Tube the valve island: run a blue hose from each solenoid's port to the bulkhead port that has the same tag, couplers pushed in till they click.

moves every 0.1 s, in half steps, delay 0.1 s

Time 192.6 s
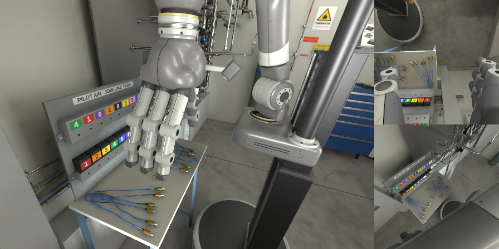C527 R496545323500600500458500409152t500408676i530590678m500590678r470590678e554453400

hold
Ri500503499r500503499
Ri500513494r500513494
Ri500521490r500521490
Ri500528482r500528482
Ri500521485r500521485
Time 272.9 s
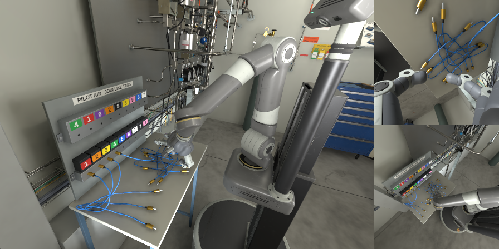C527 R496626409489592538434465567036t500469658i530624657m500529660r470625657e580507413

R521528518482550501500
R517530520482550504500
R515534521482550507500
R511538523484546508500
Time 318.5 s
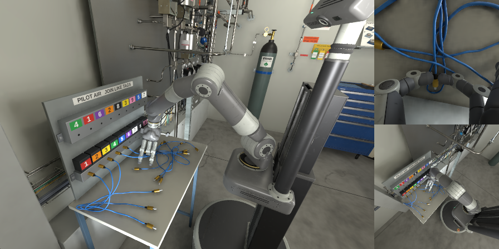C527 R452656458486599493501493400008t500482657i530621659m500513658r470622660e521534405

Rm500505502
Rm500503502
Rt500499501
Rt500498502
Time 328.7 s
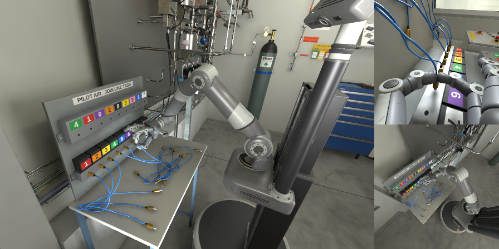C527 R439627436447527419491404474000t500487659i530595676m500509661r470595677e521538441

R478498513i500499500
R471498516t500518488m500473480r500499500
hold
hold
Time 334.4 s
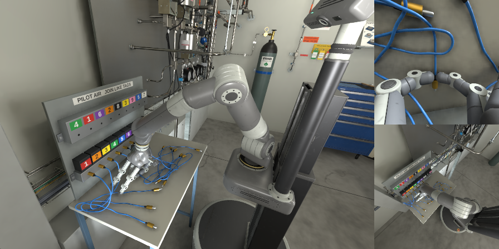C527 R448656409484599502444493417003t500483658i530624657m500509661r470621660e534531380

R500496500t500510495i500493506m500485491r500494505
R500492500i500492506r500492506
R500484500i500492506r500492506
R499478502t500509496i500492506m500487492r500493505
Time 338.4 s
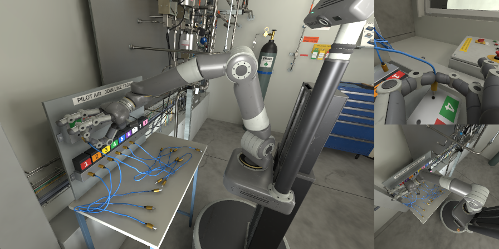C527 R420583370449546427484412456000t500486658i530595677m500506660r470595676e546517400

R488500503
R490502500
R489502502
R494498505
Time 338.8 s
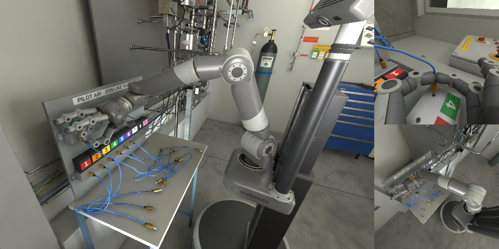C527 R416584371449546427484412456000t500486658i530595677m500506660r470595676e542519400

R500496507
R503494510
R505494511
R505492514
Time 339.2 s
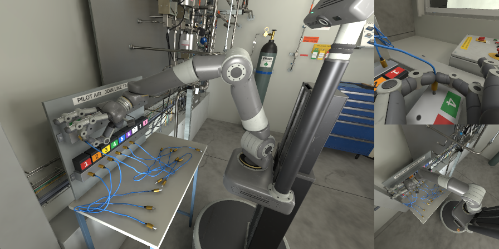C527 R417583372449546427484412456000t500485658i530595677m500507660r470595676e542519400

R504492515
R501492513
R498494513
hold
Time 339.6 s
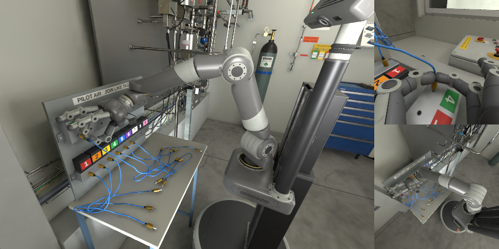C527 R418582374450546427484412456000t500485658i530595677m500507661r470595676e543519401

hold
hold
hold
R495496511t500514491i500502499m500478485r500501500
R492496514t500517489i500501499m500474481
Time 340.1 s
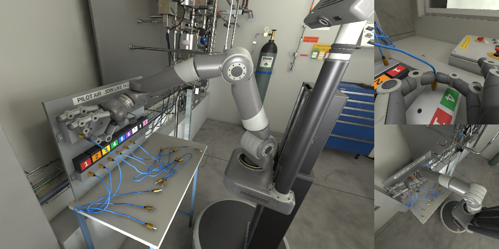C527 R418582374450546427484412456000t500485659i530595677m500507661r470595676e543519402

R488498516
R484498518t500518488i500499500m500473480r500499500
R481496519
R475496524
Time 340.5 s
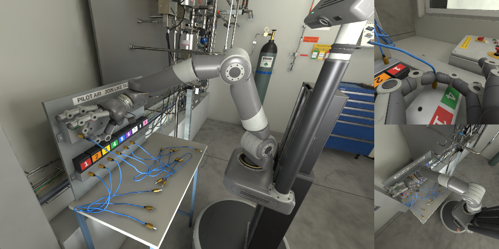C527 R417582375450546426484412456000t500485659i530595676m500507661r470596676e541519402

R475496521
R484498515
R491498509
R499498504
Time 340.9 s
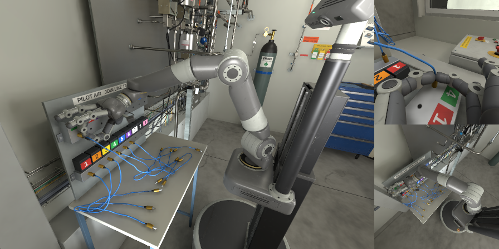C527 R415582376451546426484412456000t500485659i530595676m500507661r470595676e540520402

R503498502
R505498504
R505498504
hold
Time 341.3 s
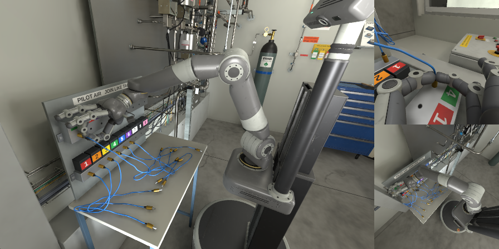C527 R416582376449546427484412456000t500485659i530595676m500507662r470595676e541519402

hold
R502498501t500515492i500503499m500476484r500503499
Rt500499505i500513493m500497501r500513493
R500500503t500478513i500524485m500527513r500524486
R502498501t500469514m500539514r500521487
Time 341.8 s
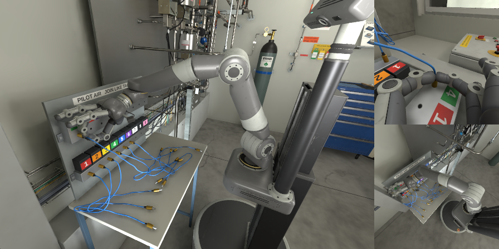C527 R416582376449546427484412456000t500485660i530598675m500507663r470598675e541519402

R511494505t500466511i500515490m500541512r500516489
R525484513506500499500t500480505i500508494m500522504r500510492
R541468518518500496500t500492501i500505496m500507500
R552458513529500491500i500505496
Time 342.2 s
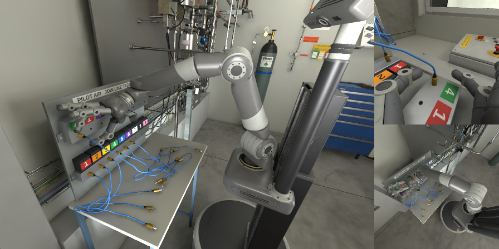C527 R418580378449547428484412455068t500454675i530620661m500545677r470621660e544518403

R558456508534504488500t500501499m500499500
R557460507537510487500
R553478509524522491500
R549504514505538496500
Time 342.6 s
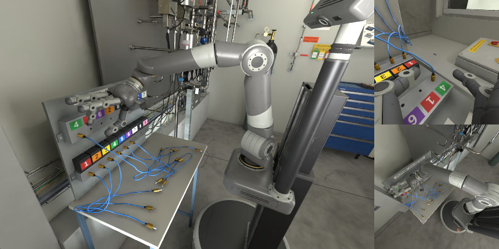C527 R431572380451566443476427436070t500453674i530625657m500546676r470624657e561511404

R545524516490544503500
R538532513484542508500
R532536511483540513500
R527536510485540514500
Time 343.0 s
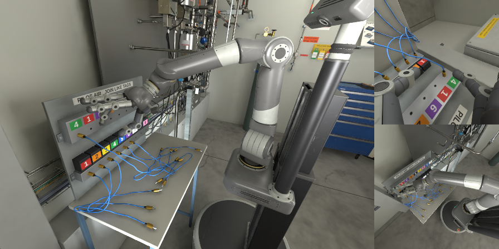C527 R440575383435563457459424450070t500452675i530625657m500545677r470624657e580507417

R526534512485540517500
R527536514487540515500
R529540518489542512500e513506537
R530538520493544510500e507500500
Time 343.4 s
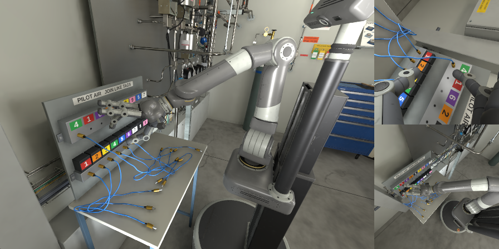C527 R446584387417550475456414475070t500452675i530625657m500545677r470624657e589508432

R533536519496550509500e504496471
R536540529496554505500
R537540534497554498500
R538534536497554488500
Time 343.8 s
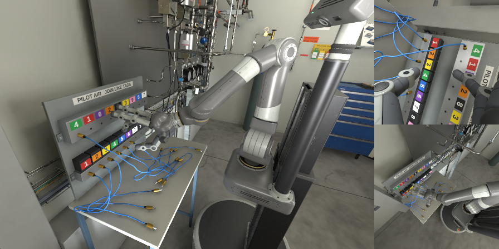C527 R453591392410544501456410494070t500452675i530625657m500545677r470624657e590507428

R539530538496552482500
R538528540492550477500
R536524542487548473500
R536522542483546473500
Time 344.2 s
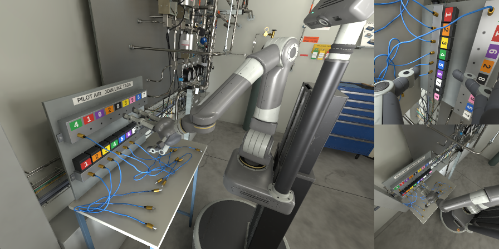C527 R462598401423555532448416516070t500452675i530625657m500545677r470624657e587507422

R534524545480544473500
R535530550477542473500
R535536558474540474500
R535542568473538473500
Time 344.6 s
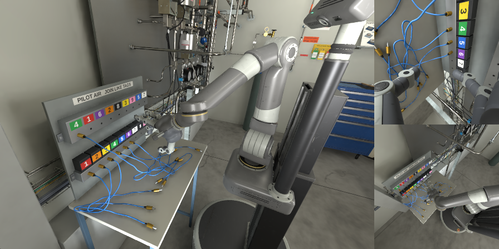C527 R473605413452576544443435550070t500452675i530625657m500545677r470624657e585506420

R536552576470534470500
R536564583471526469500
R533570586474518468500
R529574586476510468500
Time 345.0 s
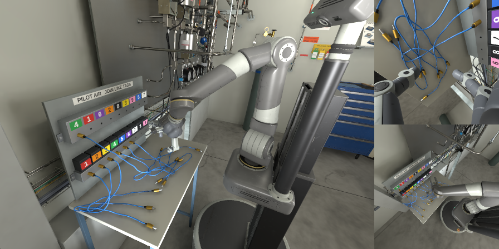C527 R480616428477591535446458573070t500452675i530625657m500545677r470624657e582507418

R525576581480506470500
R521572570482502477500e414518452
R514562555487500483500
R509550539493498490500
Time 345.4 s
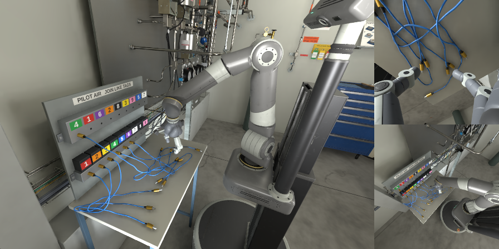C527 R487633445500598520443483581070t500452675i530625657m500545677r470624657e566509408

R506540526496498495500
R502526514
R501510506500500500500
hold
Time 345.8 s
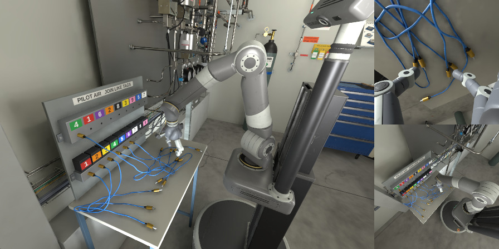C527 R488642451505598517442489581070t500452675i530625657m500545677r470624657e554513406

hold
hold
R503510500503500502500
R506518502508500506500
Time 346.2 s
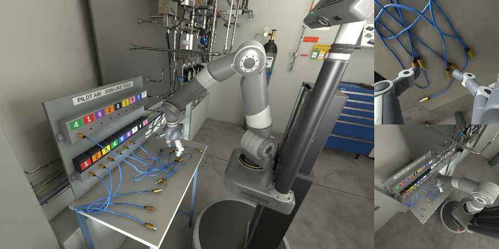C527 R488642451505598517442489581070t500452675i530625657m500545677r470624657e555513406

R508522503510500507500
R508520503508500506500
R506518502505500504500
R502516501
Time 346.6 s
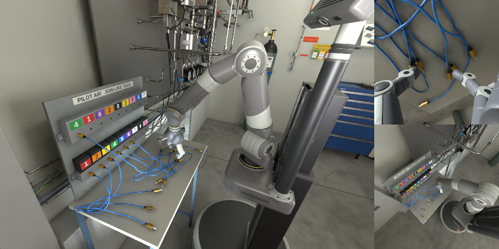C527 R490647452500597523443482580070t500452675i530625657m500545677r470624657e555513404

R499514502
R496510502
R494510505502500501500t500499500
R491512506
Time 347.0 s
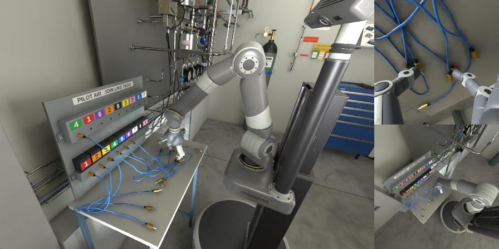C527 R490649452501597523443482580070t500452674i530625657m500545677r470624657e553514404

R485512507
R483510510
R482510511
R484504508
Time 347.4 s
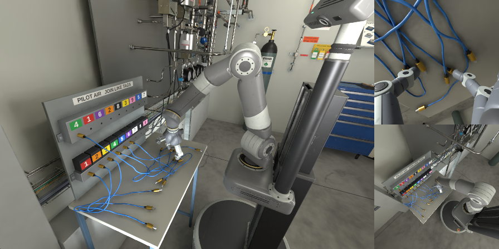C527 R487650454501597523442482580071t500451674i530625657m500545677r470624657e549515403

R491496506t500501501
R496486502
R501468498
R503458500
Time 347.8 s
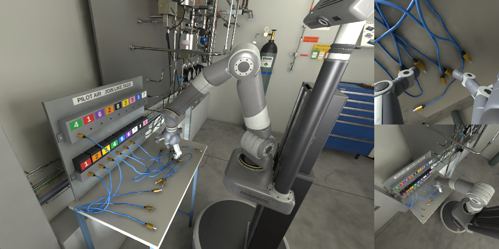C527 R486648454500597523443481580070t500452675i530625657m500545677r470624657e550515403

R502472501
hold
hold
hold
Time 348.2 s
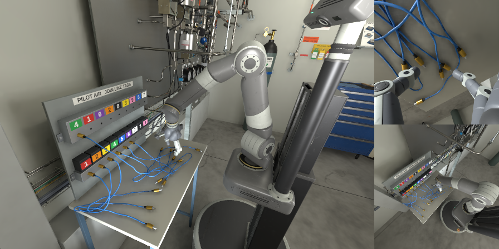C527 R486643454500597524443481580070t500452675i530625657m500545677r470624657e554513405

R508506486498504499500t500503495m500496494
R514512473495508496500t500508489m500488483
R517512470495510496500t500511483
R514512473495510496500t500511486m500490489
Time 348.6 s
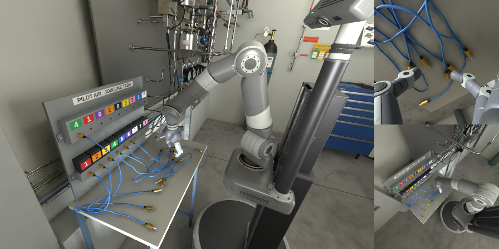C527 R488644451502598522446483582056t500457669i530625657m500536667r470624657e555513404

R514512473495508496500t500508492m500490497
R516512475495508496500t500505497m500487500
R515512476496508499500t500503500m500488500
R512510477496506499500t500503501m500495500
